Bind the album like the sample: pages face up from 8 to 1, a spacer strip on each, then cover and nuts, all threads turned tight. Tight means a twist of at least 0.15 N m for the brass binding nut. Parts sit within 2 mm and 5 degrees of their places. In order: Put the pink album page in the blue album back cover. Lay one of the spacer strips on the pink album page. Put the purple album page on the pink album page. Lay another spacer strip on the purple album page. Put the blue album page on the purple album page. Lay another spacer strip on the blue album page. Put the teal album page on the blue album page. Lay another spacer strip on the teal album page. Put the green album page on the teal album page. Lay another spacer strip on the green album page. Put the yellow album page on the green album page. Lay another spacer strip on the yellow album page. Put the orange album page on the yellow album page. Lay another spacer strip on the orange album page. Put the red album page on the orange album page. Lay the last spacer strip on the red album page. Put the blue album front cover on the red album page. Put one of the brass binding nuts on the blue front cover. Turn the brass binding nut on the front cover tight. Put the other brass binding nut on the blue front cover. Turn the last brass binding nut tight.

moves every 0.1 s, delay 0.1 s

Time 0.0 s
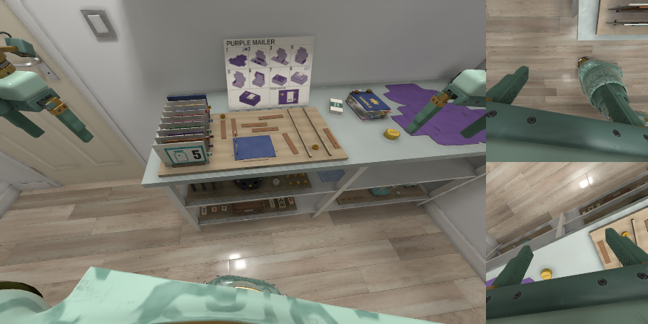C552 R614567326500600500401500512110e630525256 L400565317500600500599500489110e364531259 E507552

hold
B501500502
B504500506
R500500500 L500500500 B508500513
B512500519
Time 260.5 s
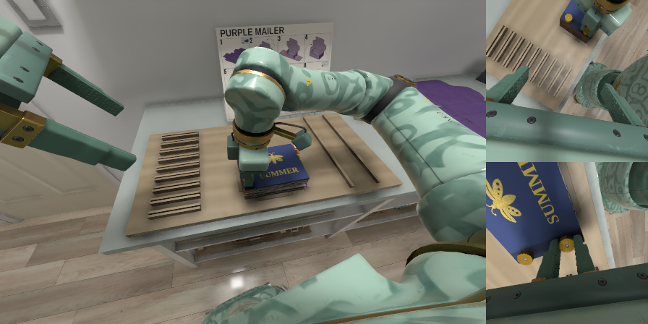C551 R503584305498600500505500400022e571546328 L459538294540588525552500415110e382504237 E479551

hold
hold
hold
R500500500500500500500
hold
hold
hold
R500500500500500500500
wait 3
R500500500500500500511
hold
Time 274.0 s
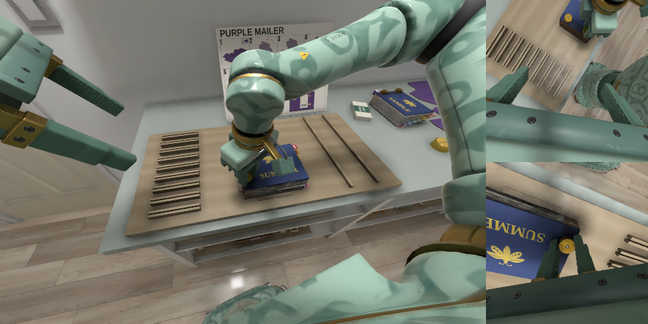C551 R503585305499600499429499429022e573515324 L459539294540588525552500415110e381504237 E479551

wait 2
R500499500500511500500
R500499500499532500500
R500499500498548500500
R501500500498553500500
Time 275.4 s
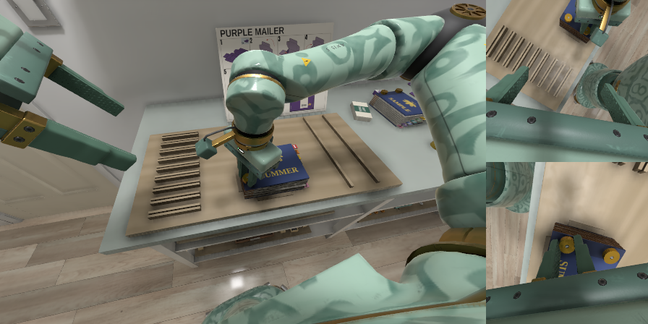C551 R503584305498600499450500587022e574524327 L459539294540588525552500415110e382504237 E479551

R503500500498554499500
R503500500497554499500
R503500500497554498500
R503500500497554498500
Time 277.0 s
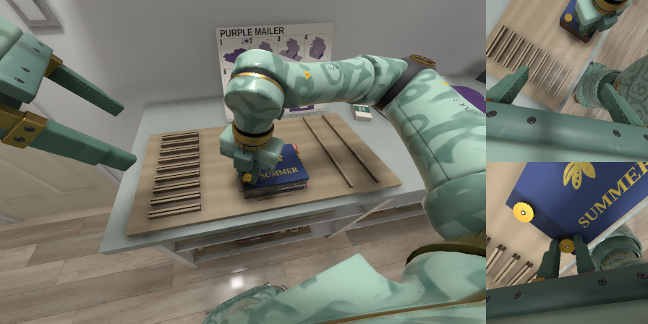C551 R503584305499600500587501451022e572539328 L459539294540588525552500415110e382504237 E479551

R502500499499524500500
hold
R501499499500504500500
hold
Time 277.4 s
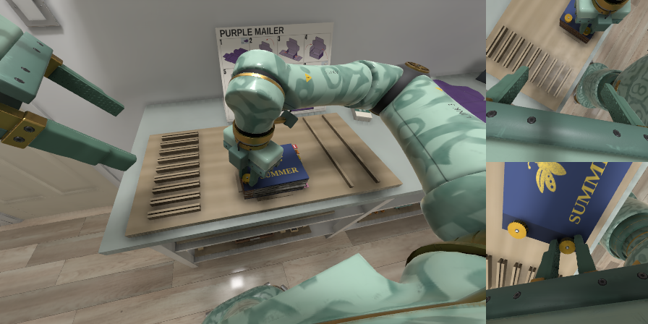C551 R503584305498600500571501430023e573541328 L459539294540588525552500415110e382504237 E479551

hold
R501500499500505500500
R501500499499511500500
R501499499499514499500
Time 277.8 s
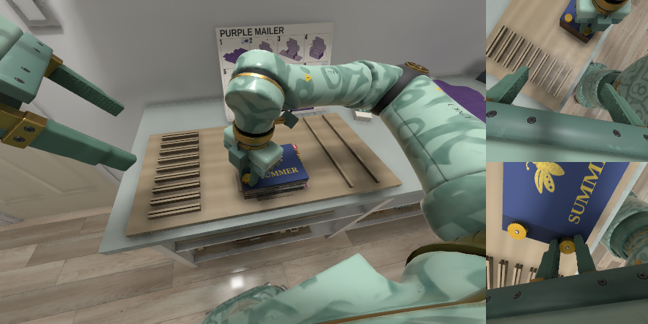C551 R503585305498600500567501426023e573541328 L459539294540588525552500415110e382504237 E479551

R501499499500515499500
R501500499500515500500
R501500499499515500500
R501500499499514500500
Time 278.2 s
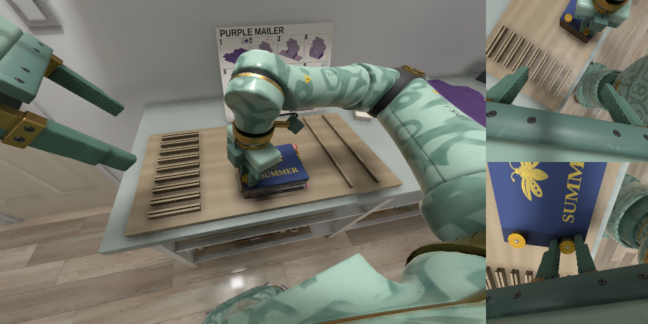C551 R503584305498600500550500413023e572543328 L459539294540588525552500415110e382504237 E479551

R500500499500514500500
R500499499500514500500
R500499500500514499500
R500500500499514499500
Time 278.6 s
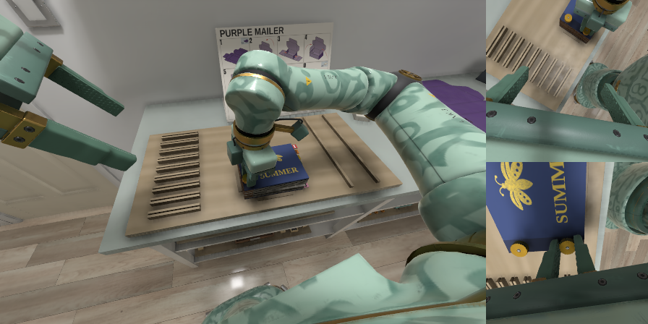C551 R503584305498600500532500405022e572544328 L459539294540588525552500415110e381504237 E479551

R500500500499514500500
R500499500500498500500
hold
hold
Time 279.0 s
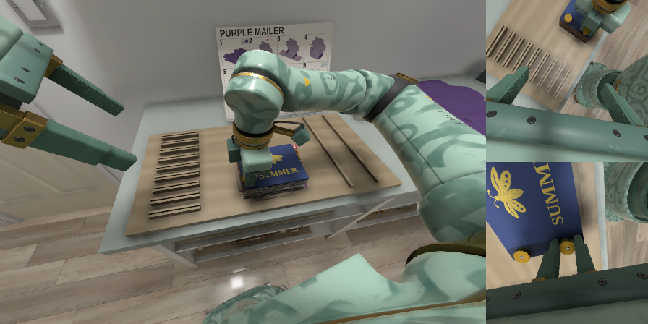C551 R503584305499600499525499403022e571545328 L459539294540588525552500415110e381504237 E479551

hold
hold
R500499500500503500500
R500499500500507500500
R500500500500510500500
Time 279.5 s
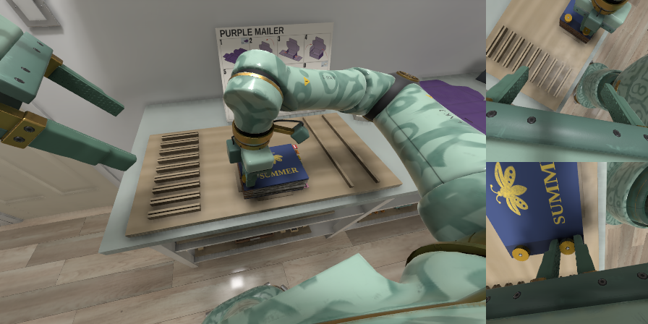C551 R503584305499600499524499403022e571545328 L459539294540588525552500415110e381504237 E479551

R501500500500510500500
R501500500500507500500
hold
hold
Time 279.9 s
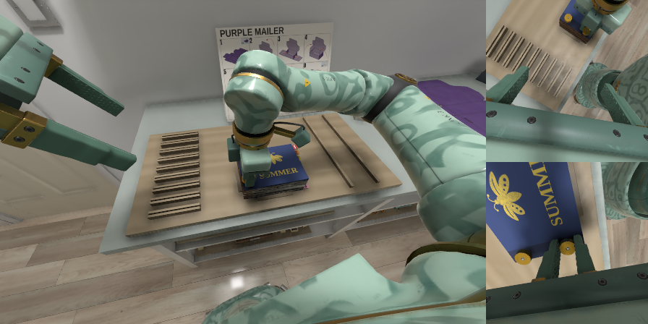C551 R503584305499600499514500401022e571546328 L459539294540588525552500415110e382504237 E479551

R500499500500501500518
hold
hold
hold
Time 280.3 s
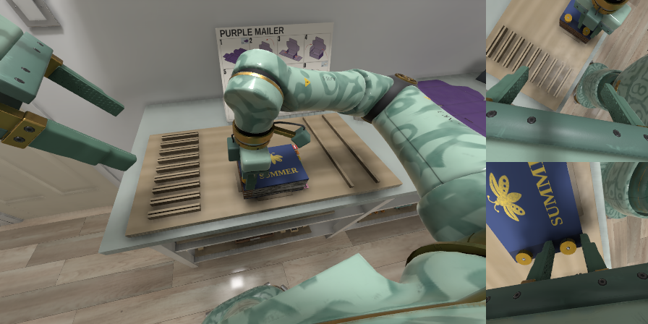C551 R503584305499600499513499401040e571545328 L459539294540588525552500415110e381504237 E479551

hold
R501496499
R501491499
R504482500500499500500
R508473502500496500500
